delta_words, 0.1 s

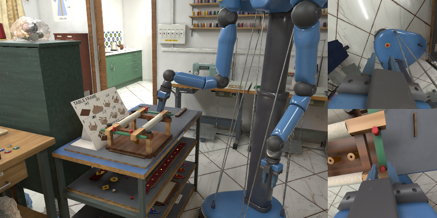R -22 482 1510, -24 97 10, 39 0 92, 31. L 541 759 1119, 0 100 0, -60 0 80, 38. Base. Camera 1436, 0 30 95, 100 0 0

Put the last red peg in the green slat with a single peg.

R up 6 tipaway 0 L right 0 B500500500
